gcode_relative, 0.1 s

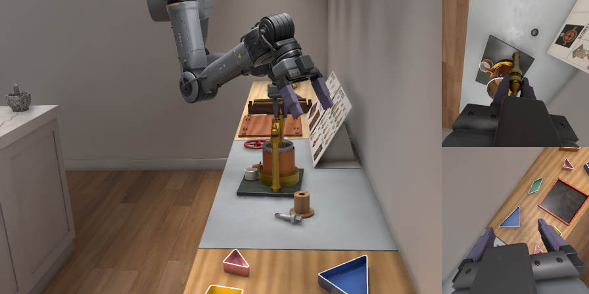R 406 -597 475, 39 -38 -84, -69 -72 0, 94. L 317 197 256, -1 0 -100, 98 20 -1, 27. Base. Camera 356 -1764 758, -14 94 -30, 99 13 -5

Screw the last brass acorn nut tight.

T2 G91 G1 X0.0 Y0.0 Z0.0 A-0.2 B-0.2 C-11.5 S0.0
